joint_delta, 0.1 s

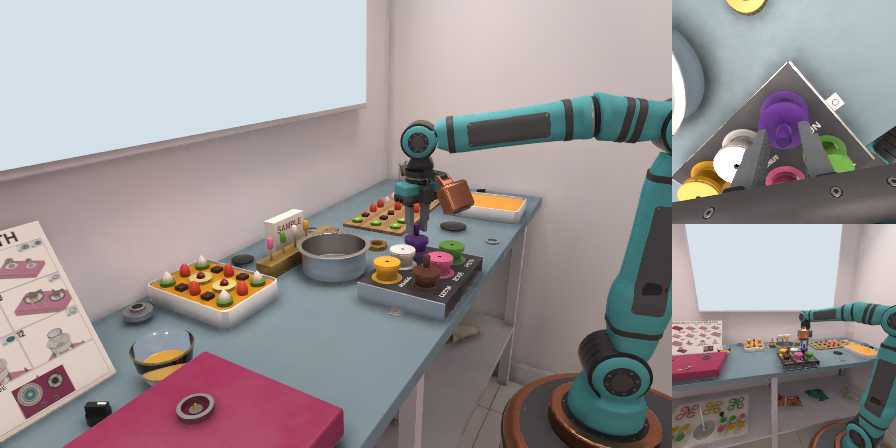R joints -33 -9 108 0 81 -132, 484 271 112, 0 0 -100, -26 -97 0, 32. Base. Camera -202 1181 524, 69 -64 -33, -68 -73 -2

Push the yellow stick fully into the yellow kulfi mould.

R501504460500535499500 B500500500
